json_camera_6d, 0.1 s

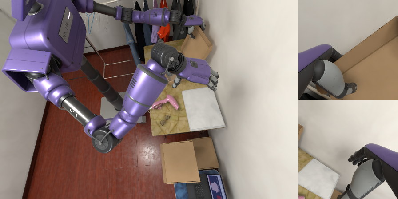R 252 -100 800, 16 41 90, 98 -15 -11, 168, tips 26 -19 216, 37 182 218, 7 183 219, -22 184 213, -49 181 180. L 472 -637 1344, 40 31 86, -87 42 26, 40, tips 27 -49 218, 37 -115 219, 7 -115 219, -22 -116 213, -48 -120 191. Camera 2111, -16 -40 -90
{"right": {"position": [0.252, -0.100, 0.800], "rotation": [-0.088, -0.902, 0.422, 0.984, -0.146, -0.107], "gripper": 0.168, "thumb": [0.026, -0.019, 0.216], "index": [0.037, 0.182, 0.218], "middle": [0.007, 0.183, 0.219], "ring": [-0.022, 0.184, 0.213], "little": [-0.049, 0.181, 0.180]}, "left": {"position": [0.472, -0.637, 1.344], "rotation": [0.285, 0.854, -0.436, -0.869, 0.422, 0.257], "gripper": 0.040, "thumb": [0.027, -0.049, 0.218], "index": [0.037, -0.115, 0.219], "middle": [0.007, -0.115, 0.219], "ring": [-0.022, -0.116, 0.213], "little": [-0.048, -0.120, 0.191]}}

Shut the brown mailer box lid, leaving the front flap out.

{"right": {"position": [0.251, -0.100, 0.799], "rotation": [-0.087, -0.903, 0.422, 0.983, -0.146, -0.111], "gripper": 0.168, "thumb": [0.026, -0.018, 0.216], "index": [0.037, 0.182, 0.218], "middle": [0.007, 0.183, 0.219], "ring": [-0.022, 0.184, 0.213], "little": [-0.049, 0.181, 0.180]}, "left": {"position": [0.434, -0.630, 1.335], "rotation": [0.282, 0.857, -0.431, -0.877, 0.412, 0.247], "gripper": 0.040, "thumb": [0.027, -0.049, 0.218], "index": [0.036, -0.115, 0.219], "middle": [0.007, -0.115, 0.219], "ring": [-0.022, -0.116, 0.213], "little": [-0.048, -0.120, 0.191]}}
